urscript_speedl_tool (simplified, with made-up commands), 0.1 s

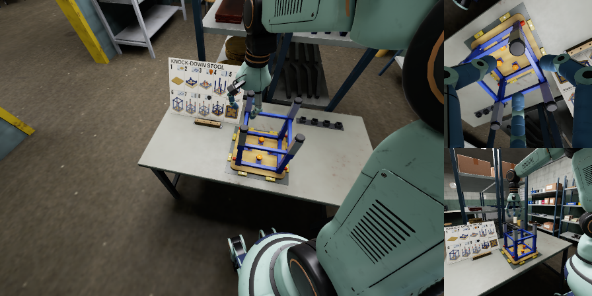R 84 377 406, -1 100 -1, -31 0 95, 59, tips 0 -37 147, 33 19 147, -32 19 147. Base. Camera 783, 0 84 55, 100 0 0

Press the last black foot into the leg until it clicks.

speedl(in_tool([0.000, 0.000, 0.000, 0.00, 0.00, 0.00]), a=5)
rq_move(149)
set_thumb([0.000, 0.000, 0.000])
set_index([0.000, 0.000, 0.000])
set_middle([0.000, 0.000, 0.000])
set_base([0.000, 0.000, 0.00])
